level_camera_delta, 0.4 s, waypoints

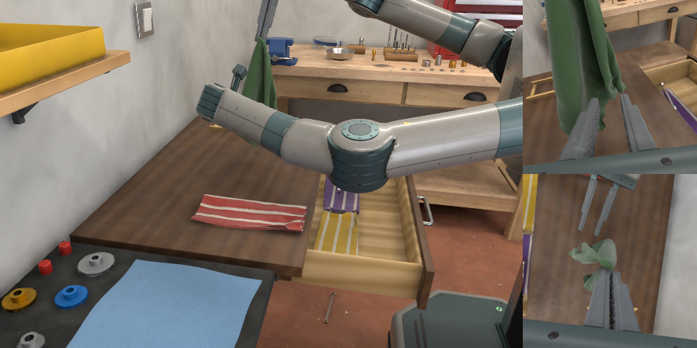R 0 182 1175, -25 96 -15, -95 -21 23, 3. L -2 371 1079, 35 41 84, 92 0 -39, 30. Base. Camera 1333, 0 45 89, 100 -1 0

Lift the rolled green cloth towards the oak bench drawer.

R500500500500500500497 L515517535 B500500500
